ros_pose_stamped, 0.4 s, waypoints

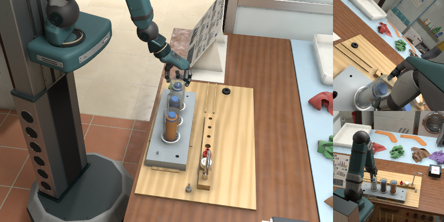R 466 107 180, 0 0 -100, 97 22 0, 38, tips 19 10 124, 13 81 126, 6 44 69. Base. Camera 923 -1009 1096, -31 68 -66, 90 43 3
pose: {position: {x: 0.4661, y: 0.1074, z: 0.1802}, orientation: {x: 0.623, y: 0.782, z: -0.001, w: 0.001}}
gripper: {position: 0.0375}
thumb: {thumb_x: 0.0192, thumb_y: 0.0104, thumb_z: 0.1244}
index: {index_x: 0.0130, index_y: 0.0813, index_z: 0.1255}
middle: {middle_x: 0.0063, middle_y: 0.0444, middle_z: 0.0690}
base: {forward: 0.0000, left: 0.0000, turn_left: 0.000}

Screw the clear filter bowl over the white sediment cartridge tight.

pose: {position: {x: 0.4660, y: 0.1068, z: 0.1803}, orientation: {x: 0.624, y: 0.782, z: -0.002, w: 0.000}}
gripper: {position: 0.0338}
thumb: {thumb_x: -0.0060, thumb_y: 0.0137, thumb_z: 0.1241}
index: {index_x: 0.0372, index_y: 0.0761, index_z: 0.1256}
middle: {middle_x: 0.0063, middle_y: 0.0444, middle_z: 0.0682}
